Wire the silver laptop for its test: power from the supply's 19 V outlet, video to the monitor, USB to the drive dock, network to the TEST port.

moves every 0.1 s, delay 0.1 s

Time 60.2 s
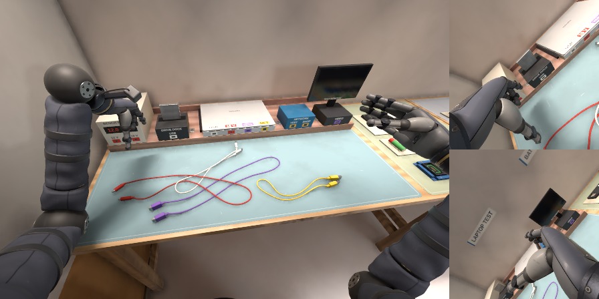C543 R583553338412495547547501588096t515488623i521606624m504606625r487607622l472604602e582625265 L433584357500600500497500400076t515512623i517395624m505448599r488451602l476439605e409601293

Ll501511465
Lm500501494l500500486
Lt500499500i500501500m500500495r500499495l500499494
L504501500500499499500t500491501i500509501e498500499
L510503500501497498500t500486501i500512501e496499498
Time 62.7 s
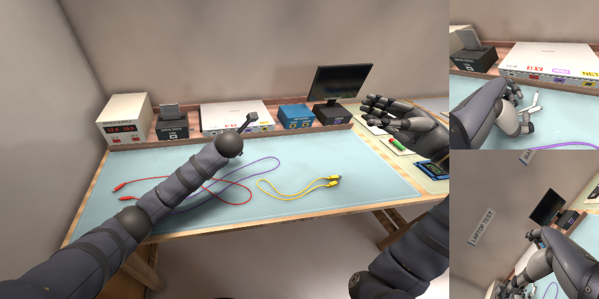C544 R583553338412495547547501588096t515488623i521606624m504606625r487607622l472604602e582625265 L508616374540585534564500423019t517477606i517430608m506456575r490460566l478461559e444609297

hold
hold
L501504497
L503507497
L506511498
L509516499499501500500
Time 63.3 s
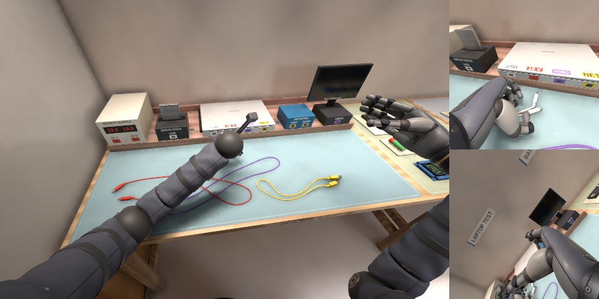C544 R583553338412495547547502588096t515488623i521606624m504606625r487607622l472604602e581625265 L508616374540585534564501423019t517477606i517430608m506456575r490460566l478461559e444609297

L500499498500500500500
hold
L500498497500500500500
hold
hold
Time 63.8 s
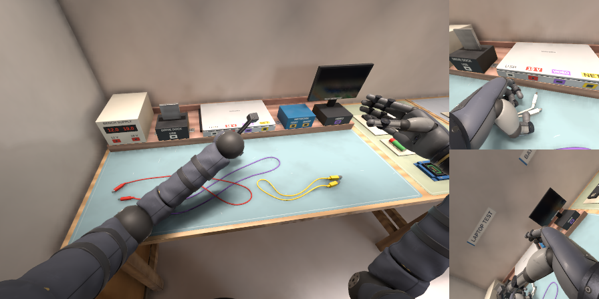C544 R583553338412495547547502588096t515488623i521606624m504606625r487607622l472604602e582625265 L509616375540585535564501424019t517477606i517430608m506456575r490460566l478461559e444609297

L500500499500500500500
L501499499e497497503
L501500499e494494505
R500500500 Le493492506
hold
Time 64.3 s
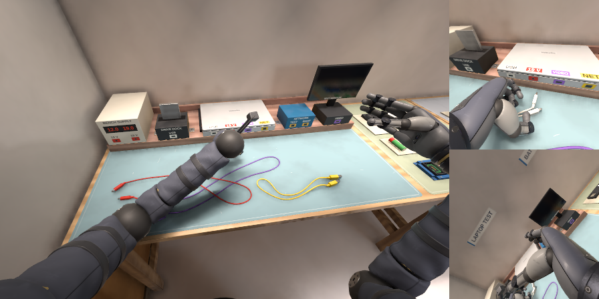C543 R583553338412495547547502588096t515488623i521606624m504606625r487607622l472604602e582625266 L508615375540585535565502424019t517477606i517430608m506456575r490460566l478461559e443607298

hold
hold
hold
hold
R500499500
R500495500e500495500 Le499497498
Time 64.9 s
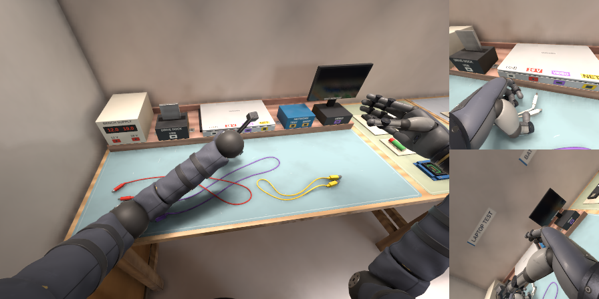C543 R583553338412495547547501588096t515488623i521606624m504606625r487607622l472604602e582625265 L508616375540585535565502424019t517477606i517430608m506456575r490460566l478461559e442606299

R500491500e499491499 Le499494497
R499488499e499487499 Le498492495
R499485499e499485499 Le498490494
R500482500e499482499 Le498488494
R500481500e500481499 L500501500e498487494
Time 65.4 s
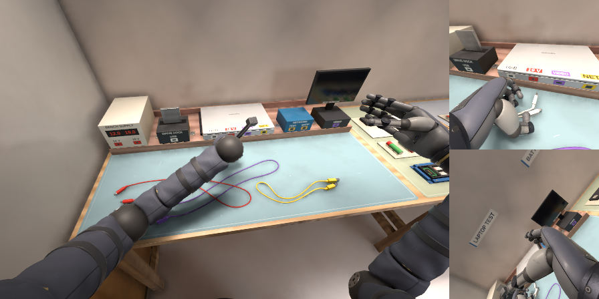C544 R583553338412495547547502588096t515488623i521606624m504606625r487607622l472604602e582625265 L508621375540585535565501424019t517477606i517430608m506456575r490460566l478461559e441608297

R500481500e500481499 Le498487494
R500481500e499481500 Le499487494
R500482500e499482500 Le499487494
R500484500e499484500 L499500500e499489495
R500487500e500487499 Le499491496
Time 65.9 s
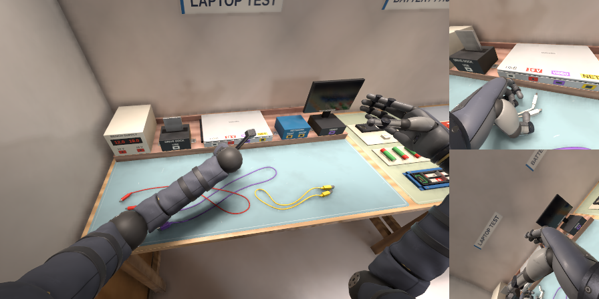C543 R583553338412495547547501588096t515488623i521606624m504606625r487607622l472604602e582625265 L508631375540585535564502424019t517477606i517430608m506456575r490460566l478461559e441611294

R500491500e500491500 L500499500
R500495500e500495500
hold
hold
hold
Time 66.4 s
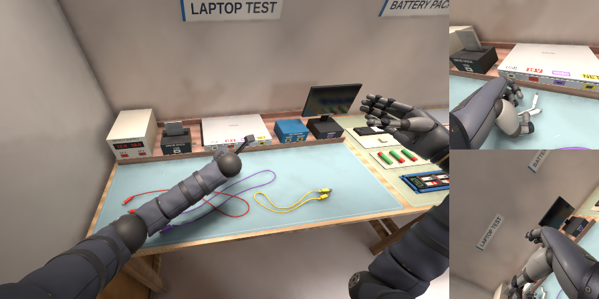C543 R583553338412495547547501588096t515488623i521606624m504606625r487607622l472604602e582625265 L508636375540585535565502424019t517477606i517430608m506456575r490460566l478461559e440613293

L503503500
L505507500499500500500
L507512500499501500500
L508514501499501500500
L506514501
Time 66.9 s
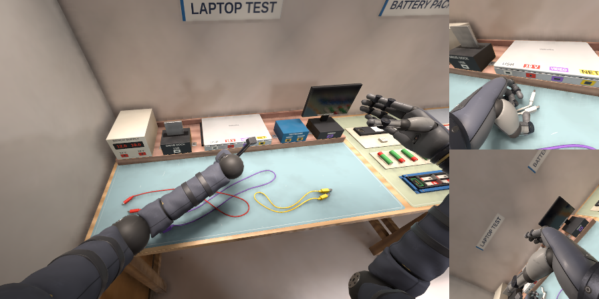C543 R583553338412495547547502588096t515488623i521606624m504606625r487607622l472604602e582625265 L510639375540585534564501423019t517477606i517430608m506456575r490460566l478461559e442613293

L503512501
L501510500
L500506500
L500503500
hold
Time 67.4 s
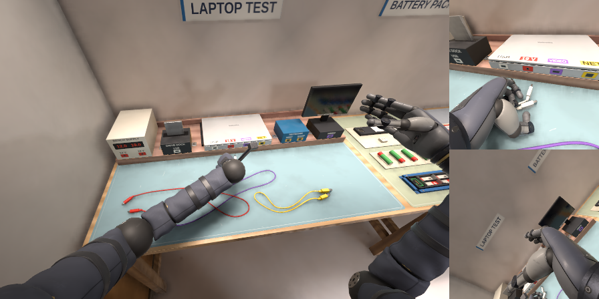C543 R583553338412495547547501588096t515488623i521606624m504606625r487607622l472604602e582625265 L512644375540585534564500423019t517477606i517430608m506456575r490460566l478461559e444614292

hold
hold
Lt501495500i501505500
hold
Lt500496500i500505500
Lt500498500i501505500
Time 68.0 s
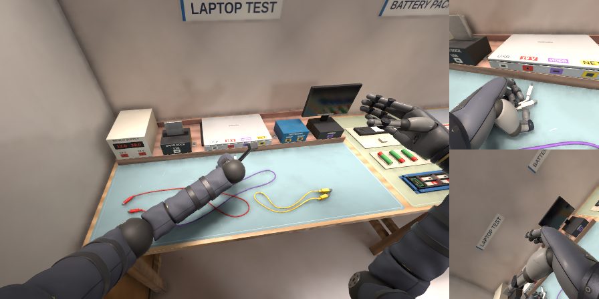C543 R583553338412495547547501588096t515488623i521606624m504606625r487607622l472604602e582625265 L512645375540585534564500423012t518473606i518434608m506456574r490460566l478461559e444614291

Li501505500
Lt500498500i501505500
Lt500497500i500505500
Lt500496500i500505500
Lt500496500i500505500
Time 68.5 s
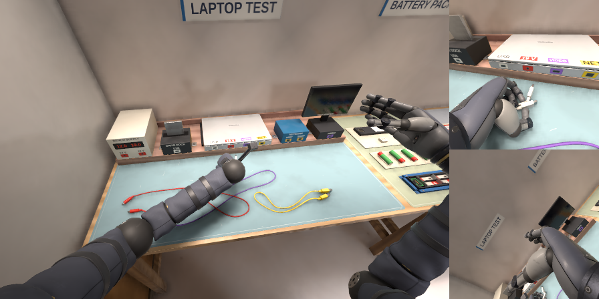C544 R583553338412495547547501588096t515488623i521606624m504606625r487607622l472604602e582625265 L512645375540585534564500423006t518469606i518441608m506457574r490460566l478461559e444614291

Lt500496500i501506500
Lt500502500i501506499
Li501507498
Lt500498498i500504497m500500499
Lt501493497i501505496m500500498r500500498l501500498
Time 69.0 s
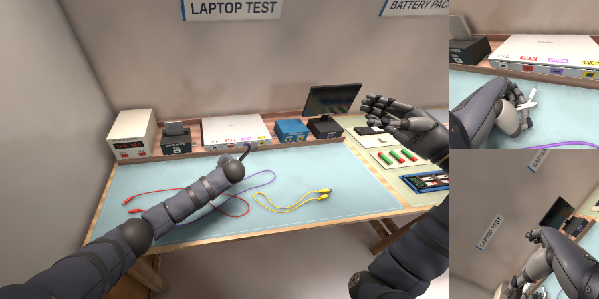C544 R583553338412495547547501588096t515488623i521606624m504606625r487607622l472604602e582625265 L512645375540585534564500423004t517470607i519446609m506457574r490460566l478461559e444614291

Lt501490496i502507495m500500497r500500497
Li502509495m500500497r500500497l501500497
Lt500492497m500500497r500500497
Lm500500497r500500497l501500497
Lt500491496i501509495m500500497r500500497
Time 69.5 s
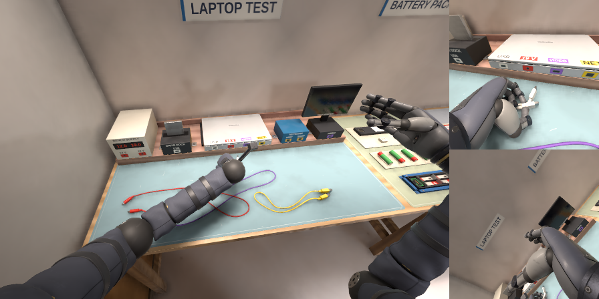C544 R583553338412495547547501588096t515488623i521606624m504606625r487607622l472604602e582625265 L512645375540585534564500423001t518466607i520445609m506456570r490460562l479461556e444614291

Lm500500497r500500497l500499498
L498500500i501509495m500500497r500499497l500500498
L495500499500501500500m500500497l500499498
L489500499500502500500m500500497r500499498l500499498
L483500499500503500500e481500499
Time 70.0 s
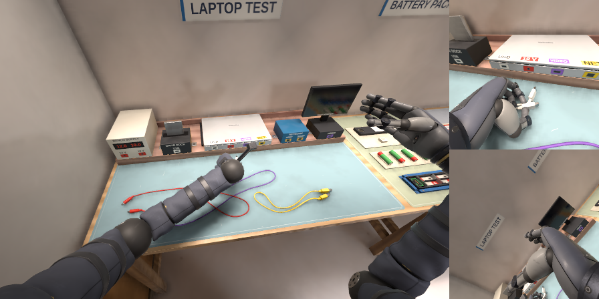C544 R583553338412495547547502588096t515488623i521606624m504606625r487607622l472604602e581625265 L511644375540585533563501422000t518467607i520446608m506456565r490459558l479460552e443614291

L478500498499503499500i501509495m500499498r499499499l500499499e475500498
L473499498500504499500
L470499498500505500500r500499499l500499499
L467499498500505500500r500498499
L466499498500505500500t501490495
